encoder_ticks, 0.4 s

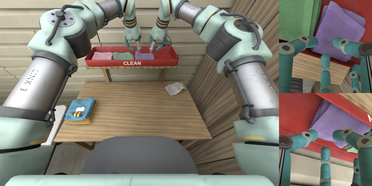R joints 107 12 -92 49 -115 96 98, 715 -92 444, 37 12 -92, -3 99 11, 30, tips 0 -23 147, 20 12 147, -20 12 147. L joints 111 0 -105 37 -100 91 -23, 716 23 446, 37 -12 -92, 78 -50 37, 30, tips 0 23 147, 20 -12 147, -20 -11 146. Torso joints 427. Base. Head 0 48. Camera 107 -1 700, 66 0 -75, 0 -100 0
3270,2182,1001,2602,734,3146,3159,30,0,-23,147,20,12,147,-20,12,147,3312,2052,856,2473,909,3086,1792,30,0,23,147,20,-12,147,-20,-11,146,427,0,0,2048,2048,2594

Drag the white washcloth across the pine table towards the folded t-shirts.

3310,2203,997,2637,744,3188,3156,31,0,-23,147,19,12,147,-20,12,147,3354,2077,856,2521,916,3124,1796,30,0,23,147,21,-12,147,-20,-11,146,427,0,0,2048,2048,2594
